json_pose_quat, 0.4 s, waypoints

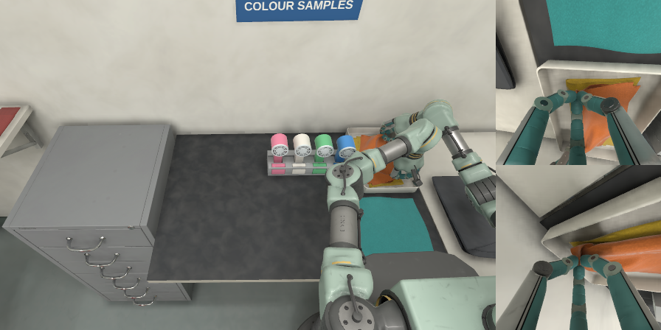R 761 -168 51, 48 26 -84, -47 88 0, 2, tips 0 -8 146, 8 6 148, -6 5 147. L 559 -149 47, 13 -14 -98, -47 87 -18, 0, tips 0 5 147, 8 -7 147, -3 -5 145. Base. Camera -50 390 892, 63 -1 -78, -4 -100 -2
{"right": {"position": [0.761, -0.168, 0.051], "rotation": [0.277, -0.232, 0.930, 0.068], "gripper": 0.002, "thumb": [0.000, -0.008, 0.146], "index": [0.008, 0.006, 0.148], "middle": [-0.006, 0.005, 0.147]}, "left": {"position": [0.559, -0.149, 0.047], "rotation": [0.049, -0.245, 0.965, -0.083], "gripper": 0.000, "thumb": [0.000, 0.005, 0.147], "index": [0.008, -0.007, 0.147], "middle": [-0.003, -0.005, 0.145]}, "base": [0.000, 0.000, 0.000]}

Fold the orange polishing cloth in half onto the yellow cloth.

{"right": {"position": [0.761, -0.167, 0.051], "rotation": [0.280, -0.231, 0.929, 0.070], "gripper": 0.005, "thumb": [0.000, -0.016, 0.145], "index": [0.013, 0.007, 0.145], "middle": [-0.013, 0.008, 0.145]}, "left": {"position": [0.559, -0.148, 0.047], "gripper": 0.005, "thumb": [0.000, 0.016, 0.146], "index": [0.014, -0.008, 0.145], "middle": [-0.013, -0.008, 0.145]}, "base": [0.000, 0.001, 0.000]}
